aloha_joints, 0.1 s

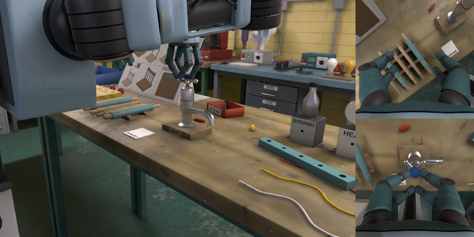R joints 99 25 -84 100 -81 98 -15, 427 -39 1037, 0 0 -100, 2 -100 0, 13, tips 18 -14 131, 19 15 131, -19 7 128, -19 -6 128. L joints 95 79 -77 135 95 -79 110, 403 210 1049, 32 -25 -91, -62 -79 0, 81, tips 18 48 131, 19 -48 131, -19 -48 131, -19 48 131. Torso joints 684. Base. Camera -170 -652 1174, 65 69 -30, 73 -68 1
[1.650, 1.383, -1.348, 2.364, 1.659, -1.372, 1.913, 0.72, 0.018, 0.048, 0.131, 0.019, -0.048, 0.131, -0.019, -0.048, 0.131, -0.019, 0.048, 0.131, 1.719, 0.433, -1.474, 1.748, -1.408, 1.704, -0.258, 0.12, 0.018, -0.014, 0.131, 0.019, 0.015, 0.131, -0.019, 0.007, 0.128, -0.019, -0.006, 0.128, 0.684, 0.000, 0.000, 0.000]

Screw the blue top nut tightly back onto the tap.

[1.649, 1.383, -1.349, 2.365, 1.658, -1.371, 1.913, 0.72, 0.018, 0.049, 0.131, 0.019, -0.049, 0.131, -0.019, -0.049, 0.131, -0.019, 0.048, 0.131, 1.760, 0.395, -1.519, 1.711, -1.386, 1.668, 0.415, 0.00, 0.019, -0.005, 0.127, 0.019, 0.002, 0.125, -0.019, 0.002, 0.126, -0.019, -0.001, 0.126, 0.685, 0.000, 0.000, 0.000]
